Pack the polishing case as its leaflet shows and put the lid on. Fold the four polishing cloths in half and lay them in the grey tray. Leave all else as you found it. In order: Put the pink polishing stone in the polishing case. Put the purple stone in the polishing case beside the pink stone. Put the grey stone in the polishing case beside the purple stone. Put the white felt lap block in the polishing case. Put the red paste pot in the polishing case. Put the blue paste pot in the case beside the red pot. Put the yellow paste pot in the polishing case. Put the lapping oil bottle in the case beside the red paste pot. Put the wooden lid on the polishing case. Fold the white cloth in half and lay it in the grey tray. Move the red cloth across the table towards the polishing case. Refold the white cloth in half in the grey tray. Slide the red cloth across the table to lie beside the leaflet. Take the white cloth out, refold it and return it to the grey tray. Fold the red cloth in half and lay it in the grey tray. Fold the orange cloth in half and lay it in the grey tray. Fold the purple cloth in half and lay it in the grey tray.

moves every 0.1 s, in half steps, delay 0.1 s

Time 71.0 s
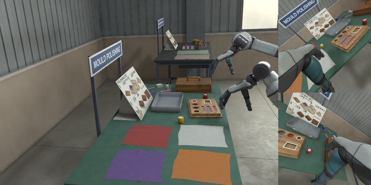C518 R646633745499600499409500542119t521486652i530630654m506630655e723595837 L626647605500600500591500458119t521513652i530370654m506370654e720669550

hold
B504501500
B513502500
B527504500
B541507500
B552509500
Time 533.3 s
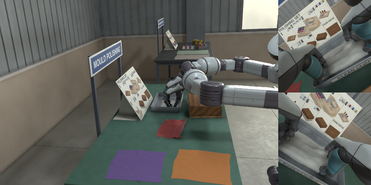C518 R552676737502600503402501522062t521528653i530628654m506593654e687626766 L547675693496600501598504478007t522456653i530429654m506429655e582614571

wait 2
R500504500
R500506500
R500508500
R500506500
R500506500
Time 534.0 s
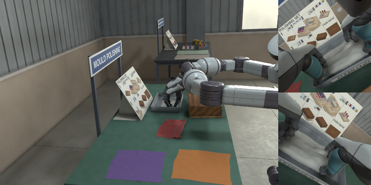C518 R552677737502600503402501522062t521528653i530628654m506593654e687627766 L547675693496600501598504478007t522456653i530429654m506429655e582614571

hold
R500504500
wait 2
Rm499494501
Rm500488496
Rm500488496
Rm500489496
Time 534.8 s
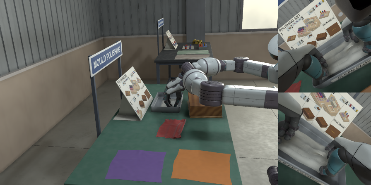C518 R552677737501600503402500522059t521528653i530628654m505586653e687627766 L547675693496600501598504478007t522456653i530429654m506429655e582614571

Rm500489495
Rm501489495
Rm501490494
Rm501490494
Rm500491495
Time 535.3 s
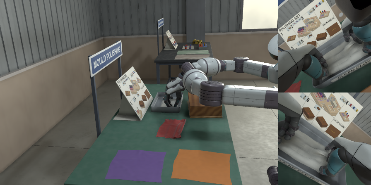C518 R552677737501600503402501522050t521528653i530628654m506568645e687627766 L547675693496600501598504478007t522456653i530429654m506429655e582614571

Rm500492496
Rm500492496
Rm501493496
Rm501494497
R500498500
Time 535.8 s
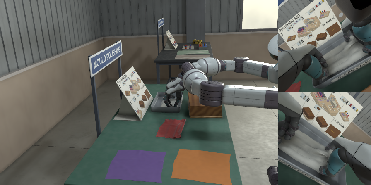C518 R552677737501600503402501522043t521528653i530628654m507555637e687627766 L547675693496600501598504478007t522456653i530429654m506429655e582614571

R500494500
R500486500
R500478500
R500476500
R500480500
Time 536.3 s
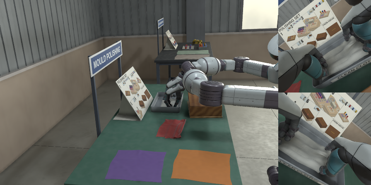C518 R552675737502600503402501522041t521528653i530628654m507551636e687627766 L547675693496600501598504478007t522456653i530429654m506429655e582614571

R499488502
hold
hold
R496500502t500499500i500499500m499508507
R493498503t500502501i500496501m499531519
